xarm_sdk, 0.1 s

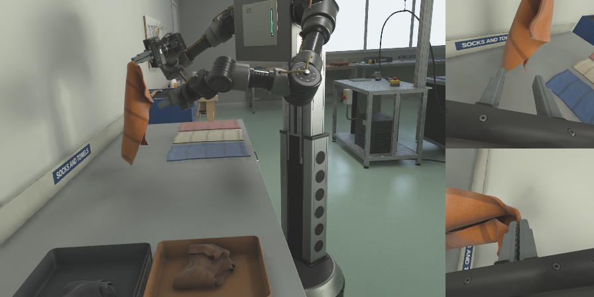R 605 -161 1278, 94 22 -26, 26 6 97, 3. L 587 40 1131, 23 -91 -35, -97 -26 3, 40. Base. Camera 1126 1220 1321, -52 -81 -27, -83 55 -5
right.set_servo_cartesian([605.2, -160.7, 1277.8, 105.2, 0.0, 102.9])
right.set_gripper_position(25)
left.set_servo_cartesian([586.6, 40.3, 1131.3, 175.6, -69.5, -70.9])
left.set_gripper_position(312)
base.move(0.0, 0.0, 0.0)

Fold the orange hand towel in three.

right.set_servo_cartesian([605.0, -160.9, 1278.0, 105.1, 0.1, 103.0])
right.set_gripper_position(0)
left.set_servo_cartesian([596.5, 26.7, 1143.8, 175.5, -71.6, -79.8])
left.set_gripper_position(335)
